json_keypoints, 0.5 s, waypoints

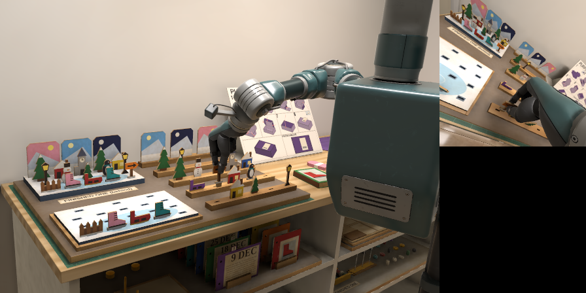R 469 -145 933, 0 -1 -100, 91 -42 0, 0, tips 15 40 124, 17 53 126, 7 45 63, -10 41 56, -22 42 51. Base. Camera -88 752 1280, 51 -82 -27, -84 -54 6
{"arm": {"points": [469.7, -144.6, 1053.5, 460.3, -141.0, 933.5, 478.4, -149.4, 933.4], "thumb": [14.7, 39.7, 124.2], "index": [16.6, 53.5, 125.9], "middle": [6.6, 44.9, 62.6], "ring": [-10.2, 41.3, 56.2], "little": [-21.7, 41.6, 50.9]}, "base": [0.0, 0.0, 0.000]}

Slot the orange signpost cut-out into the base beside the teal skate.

{"arm": {"points": [500.3, -51.3, 1017.1, 491.2, -47.3, 897.1, 509.3, -56.0, 897.1], "thumb": [15.9, 50.7, 119.9], "index": [18.5, 41.2, 121.3], "middle": [6.6, 45.0, 62.5], "ring": [-10.1, 43.2, 56.2], "little": [-21.0, 40.9, 51.3]}}
